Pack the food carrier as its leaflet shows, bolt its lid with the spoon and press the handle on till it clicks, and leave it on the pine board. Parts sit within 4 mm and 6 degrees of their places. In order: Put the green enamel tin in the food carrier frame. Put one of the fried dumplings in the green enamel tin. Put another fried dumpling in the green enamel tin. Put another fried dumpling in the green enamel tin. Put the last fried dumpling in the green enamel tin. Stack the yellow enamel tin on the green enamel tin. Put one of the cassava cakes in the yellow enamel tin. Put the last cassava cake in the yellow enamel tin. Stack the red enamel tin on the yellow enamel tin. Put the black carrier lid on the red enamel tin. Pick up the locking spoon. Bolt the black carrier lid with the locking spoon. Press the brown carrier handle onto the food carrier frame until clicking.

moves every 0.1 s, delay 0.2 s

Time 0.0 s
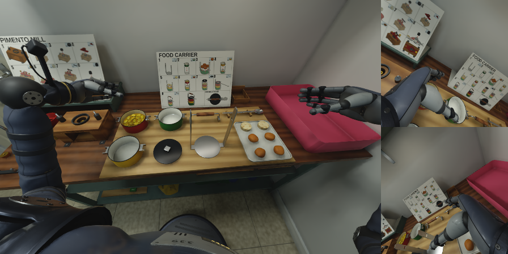C549 R584552318412535533539513591096t515488623i521606624m504606625r487607622l472604602e618603242 L434564350580545539553477419096t515512623i521394624m504394625r487393622l472396602e393605271 E512549

hold
R500498500 L500498500
R500492500e500492500 L500492500e500492500
R500485500e499485500 L500485500e500485499
R500478499e500479500 L500478500e500479500
R500474499e502475502 L500474499e498475503
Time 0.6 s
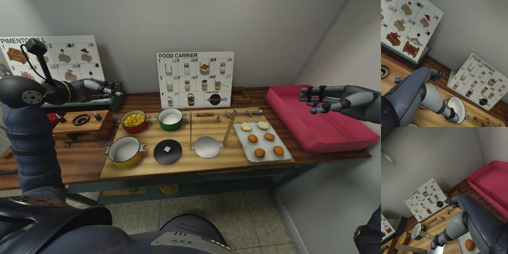C549 R584551318412535533539513591096t515488623i521606624m504606625r487607622l472604602e618604242 L434564350580545539553477419096t515512623i521394624m504394625r487393622l472396602e392606271 E512549

R500474500e503475502 L500474500e498475503
R500478501e501478500 L500478500e499478501
R500480500e500480499 L500480500e501480500
R500479500e500479500 L500479499e500479500
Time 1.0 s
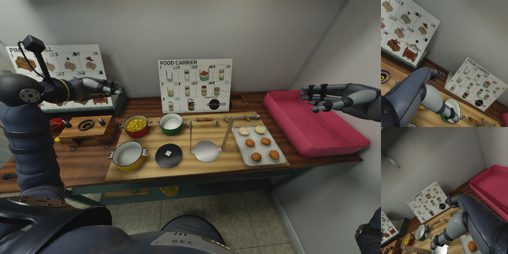C549 R584550318412536533539513591096t515488623i521606624m504606625r487607622l472604602e619603243 L434562350580545539553477419096t515512623i521394624m504394625r487393622l472396602e392605272 E512549

R500479499e500480500 L500479500e500480500
R500480500e500480500 L500480500e500480500
R500480500e500480500 L500480500e500480500
R500481500e499481500 L500481500e500481499
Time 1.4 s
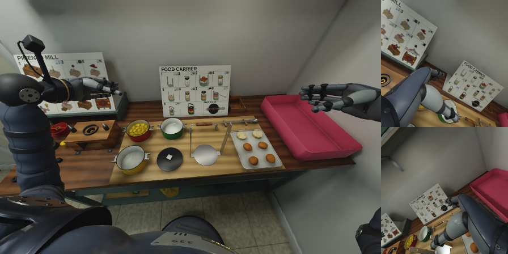C549 R584550318412536533539513591096t515488623i521606624m504606625r487607622l472604602e619603243 L434562350580545539553477419096t515512623i521394624m504394625r487393622l472396602e392605272 E512549

R500483500e498483498 L500483500e502483498
R500489500e496487496 L500489500e503487495
Le502494496
hold
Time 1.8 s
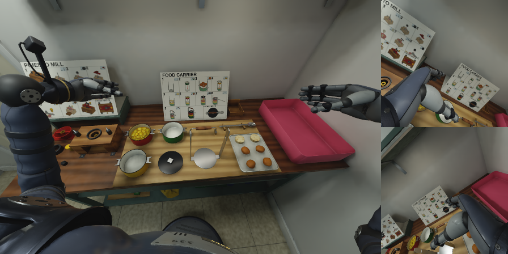C549 R584551319412536533539513591096t515488623i521606624m504606625r487607622l472604602e619603242 L434563350580545539553477419096t515512623i521394624m504394625r487393622l472396602e392605272 E512549

hold
hold
hold
R500499499 L500499499 B500500502
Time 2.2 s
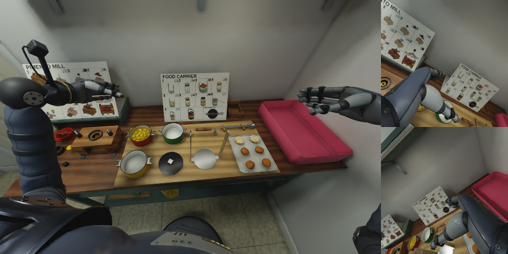C549 R584552319412536533539513591096t515488623i521606624m504606625r487607622l472604602e618603241 L434564350580545539553477419096t515512623i521394624m504394625r487393622l472396602e393605270 E512549

B500500514
B500500532
R498500501 L498500500 B500500548
B500500556
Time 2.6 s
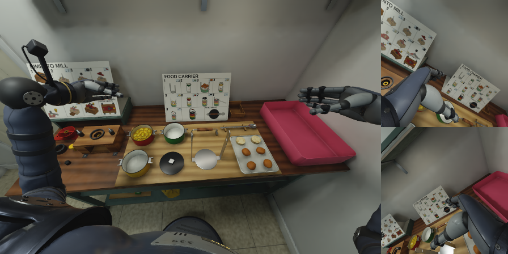C549 R584552318412535533539513591096t515488623i521606624m504606625r487607622l472604602e618603240 L434564350580545539553477419096t515512623i521394624m504394625r487393622l472396602e393605272 E512549

L497500499 B500500554
R500499500 B500500543
L502499499 B500500525
R503500499 L503499500
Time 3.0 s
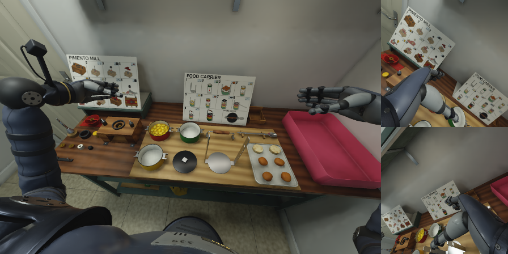C549 R584552319412536533539513591096t515488623i521606624m504606625r487607622l472604602e619603240 L434564350580545539553477419096t515512623i521394624m504394625r487393622l472396602e394605272 E512549

R503500499 L503499501
hold
hold
hold
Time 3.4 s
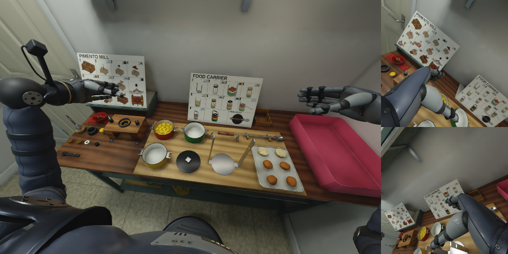C549 R584552319412535533539513591096t515488623i521606624m504606625r487607622l472604602e618603242 L434564350580545539553477419096t515512623i521394624m504394625r487393622l472396602e392605270 E512549

E498501
E481505
E452511
E420519
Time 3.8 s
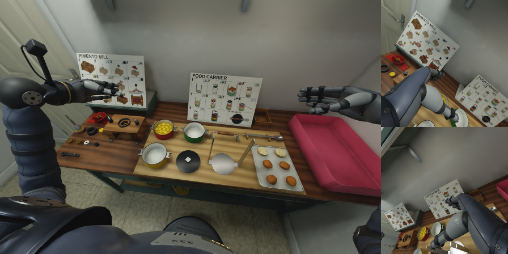C549 R584552319412536532539513591096t515488623i521606624m504606625r487607622l472604602e618603242 L434564350580545540554477419096t515512623i521394624m504394625r487393622l472396602e392605270 E512549

E400523
E400524
E422518
hold
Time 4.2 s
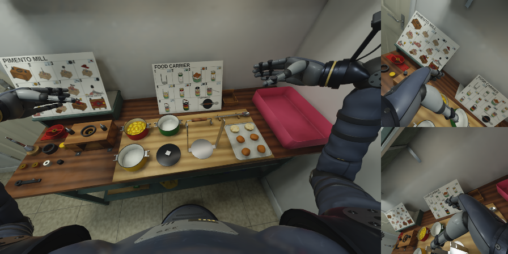C553 R550550341407536503508513599096t515488623i521606624m504606625r487607622l472604602e607601280 L398562323563545563577477440096t515512623i521394624m504394625r487393622l472396602e384604234 E493553

hold
hold
hold
hold
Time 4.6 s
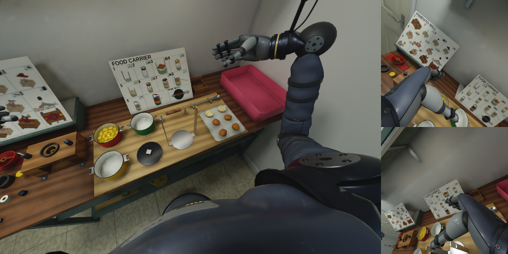C556 R526549350408535483487513598096t515488623i521606624m504606625r487607622l472604602e594600301 L381561300548545575588477458096t515512623i521394624m504394625r487393622l472396602e386603210 E481556

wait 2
Lt500501500i500499500
Lt500506498i500493497m500496498r500499499
Lt500514493i500484491m500489494r500492496l500496497
Lt502520487i500479485m500481487r500484490l499489492
Lt502518486i500483487m500481486r500482488l499485488
Lt499511490i500489489l498485486
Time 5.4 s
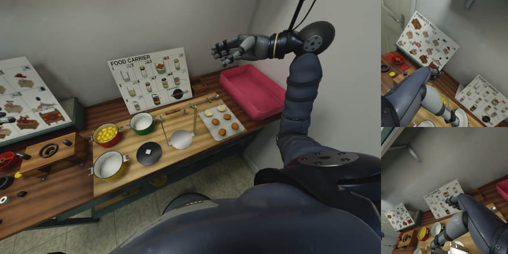C556 R525549350408535483487513598096t515488623i521606624m504606625r487607622l472604602e594600302 L381561300548545575588477458096t515521619i521386620m504387622r487389619l472395601e386603210 E481556

Lm500493494r500493494
Lt499501498r500494495
Lr500496496l499497496
hold
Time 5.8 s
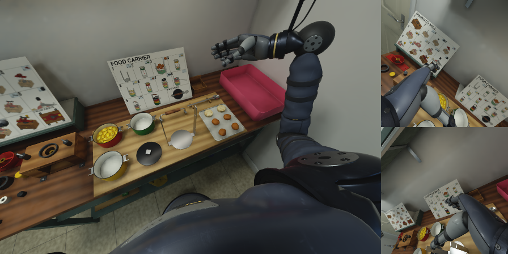C556 R525549350408535483487513598096t515488623i521606624m504606625r487607622l472604602e594600302 L381561300548545575588477458096t515536607i521371608m504370609r487373608l471380590e386603210 E481556

Ri501500500r500494501l500499500
Ri502500500m501500500r500467498l502482507 Ll499497496
Rm502500500r502438474l505451500
Ri502500500m502500500r502444453l507437475
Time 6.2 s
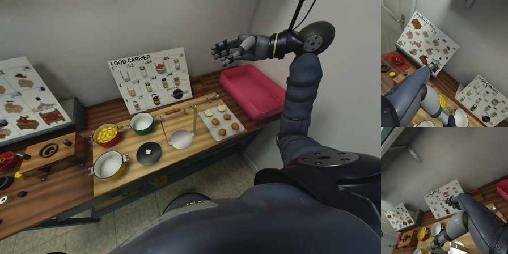C556 R525549350408535483487513598096t515488623i522605624m504606625r487603622l472603603e594600302 L381561300548545575588477458096t516536606i521370607m504369608r487369605l471380589e386603210 E481556

Rr503469452l505456455 Ll499497496
Rl503484458
Rl500499479
Rl501500496 Ll499497496
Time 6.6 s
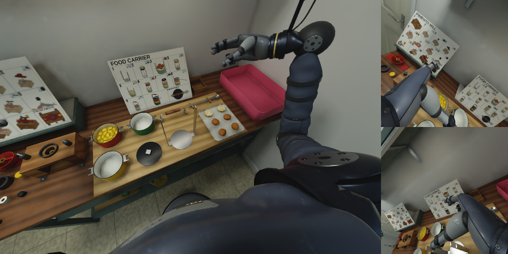C556 R525549350408535483487513598096t515488623i524605624m506606625r490540575l478538573e594600302 L381561300548545575588477458096t516536606i521370607m504369608r487369605l470379588e386603210 E481556

R501501499499499500500t500502501i500497501m500499500r500501496l501500498 L502502502499501501500
R504502496497498500500t500509503i500494502m500495501l501500497 L506506505498502503500l499497496
R507504492493496499500t500504501i500496501m500495500l500501498 L512513511497504505500l499497496
R511507487489493499500t500504501m500499500 L519521518494507509500l499497496
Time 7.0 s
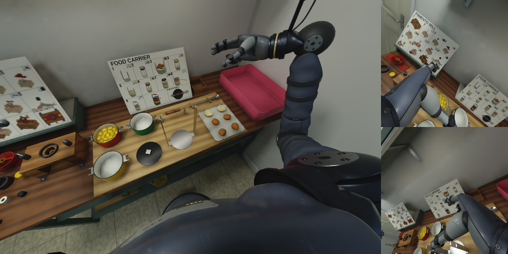C556 R526549350408535481486514598096t515489623i524604625m506606625r490540568l479539561e594600302 L381562300548547574588477457096t516536606i521370607m504369608r487369604l470378588e386602210 E481556

R514507484486492500500t500513502i499495501m500496500r500500497l500501499 L524527523492509512500t499499501i500502501m500501500r500502502l500498498
R515505482485491501500t500503500i500499500m501500500r500500499l501500500 L527529525492510513500t500494504i500504503m500502501
R514500482484491501500t500509502i500495501m500494500r500500498l500500499 L528530526492511513500t500498501i500502501m500501500
R513495482483492502500t500494499i500501499m500499500r500500501l500500501e519488494 L528531526491511513500t500494505i500504503m500502502
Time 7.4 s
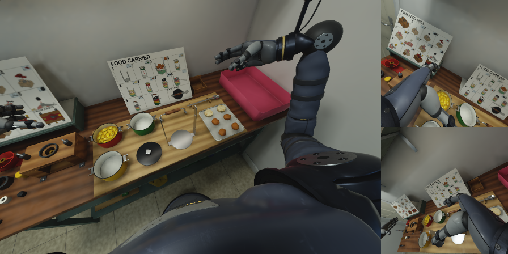C556 R530551343411531467477531592086t515499626i523598626m506601626r490541565l479540559e597600300 L390572308548560564585485450096t515536607i521371608m504370608r487370605l470377586e385601210 E481556

R511491483483493504500t500497499i500498499m500496500l500500501e519488494 L527532526491510513500t500489507i500507503m500504502
R510488485482495505500m500496500 L528531526492510513500t500488508i500507504m500504502
R508485486482495505500t500505499i500497500 L529531527492510513500t500506496i500496498m500499500
R506483488483496506500t500502499i500495500m500496500 L529531527491510513500
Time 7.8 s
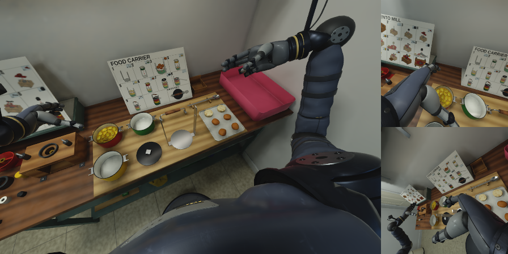C556 R536548335414517451465551579085t515497625i523596626m506598626r490540566l479539560e603596298 L401586318544576548578494438096t515526613i521378611m504373610r487371606l470376585e382599217 E481556

R505482489483497506500t500504500m500496500 L529532527491511513500
R505481491482497507500t500503500i500496500m500496500 L529532527492511514500t500504497
R505480493482498507500t500504500i500496500m500495500 L529531526492510514500
R504479495483499507500i500496500m500495500 L529531526491510513500
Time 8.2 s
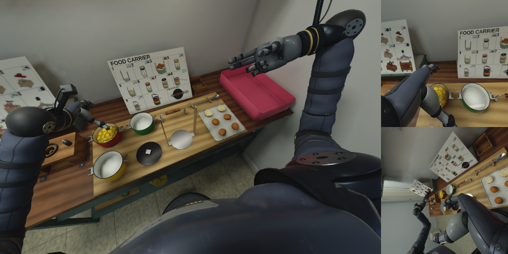C556 R538540329416496446457566562076t515501625i523591625m506592626r490540566l479539560e605593298 L414600329534589530568499426096t515534608i521372609m504371610r487371606l470376585e385600231 E481556

R503479497483500507500t500503500i500496500m500495500 L530532526491511513500
R502480498482500507500t500504500i500497500 L530532526492511513500
R502480500482500507500t500502500i500499500 L529531526492510513500
R502481502483500507500t500514500i500493500m500493499r500500498l500500498 L528530525492510512500
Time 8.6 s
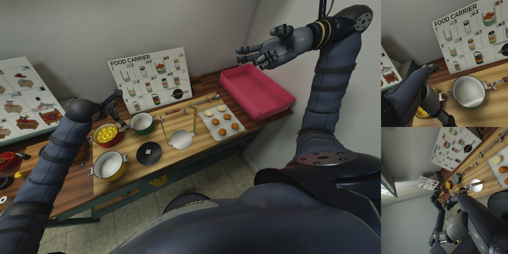C556 R540530328418473449449575543066t515505625i523587626m506586626r490540566l479539560e606592298 L426614340519597514555501416096t515535608i521372609m504371610r487371606l470376585e392601246 E481556

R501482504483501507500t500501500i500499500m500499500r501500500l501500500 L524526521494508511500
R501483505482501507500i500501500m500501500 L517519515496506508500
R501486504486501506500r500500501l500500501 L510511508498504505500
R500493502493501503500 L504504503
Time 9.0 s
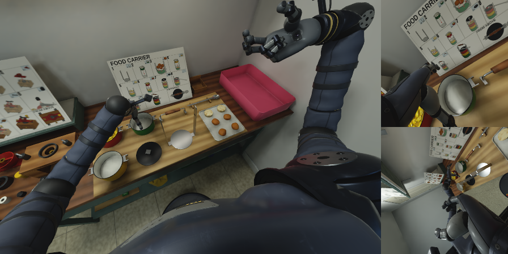C556 R541522329422453459441578523055t515512625i523583626m506582625r490540566l479539559e607591299 L436627349503600502543500410096t515535608i521372609m504371610r487371606l470376585e402601259 E481556

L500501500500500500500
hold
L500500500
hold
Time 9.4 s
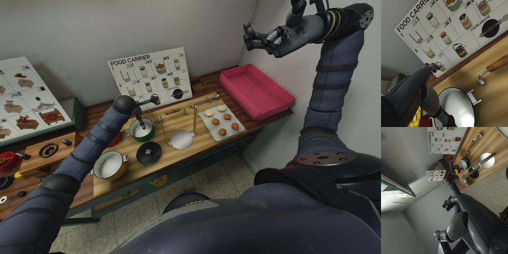C556 R541519331423446465438577516062t515508625i523585626m506585625r490540566l478539560e607591299 L438629351500600500541500409096t515535608i521372609m504371610r487371606l470376585e405601262 E481556

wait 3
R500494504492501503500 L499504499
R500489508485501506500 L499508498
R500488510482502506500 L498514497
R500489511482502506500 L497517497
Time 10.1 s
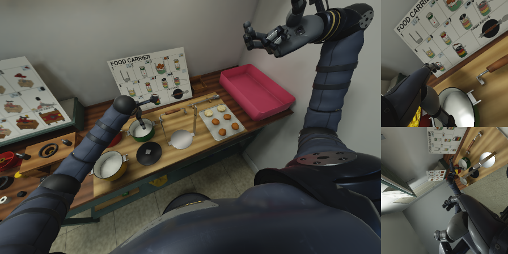C556 R541518331424444467437577513062t515508625i523585626m506585625r490540566l478539560e607591298 L437629351500600500541500409096t515535608i521372609m504371610r487371606l470376585e405602262 E481556

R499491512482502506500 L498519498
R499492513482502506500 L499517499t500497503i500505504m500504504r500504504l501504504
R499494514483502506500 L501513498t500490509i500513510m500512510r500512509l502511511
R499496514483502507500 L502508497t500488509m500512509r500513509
